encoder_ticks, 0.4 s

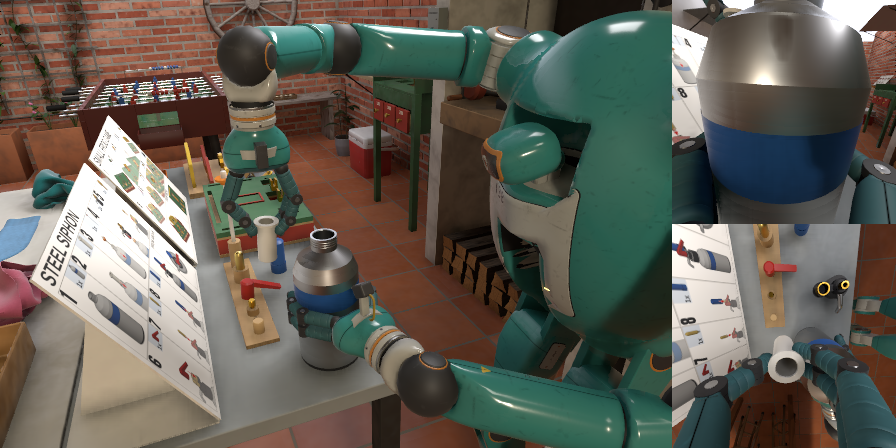R joints 101 37 -73 73 95 -93 -125, 535 -59 213, 1 -1 -100, -100 -4 -1, 20, tips 0 -19 145, 12 17 146, -12 19 146. L joints 23 20 -22 93 -75 44 -168, 465 -27 96, 31 -95 0, -95 -31 0, 73, tips 0 45 145, 12 -45 146, -12 -45 146. Torso joints 478. Base. Camera 592 561 501, -23 -87 -43, -96 28 -4
3194,2464,1215,2880,3128,990,629,20,0,-19,145,12,17,146,-12,19,146,2315,2272,1800,3109,1195,2545,133,73,0,45,145,12,-45,146,-12,-45,146,478,0,0,2048

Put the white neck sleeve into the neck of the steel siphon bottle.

3282,2465,1250,2921,3196,918,706,5,0,-11,142,12,11,144,-12,13,144,2319,2274,1800,3111,1194,2545,139,58,0,19,141,12,-20,143,-12,-20,143,477,0,0,2048
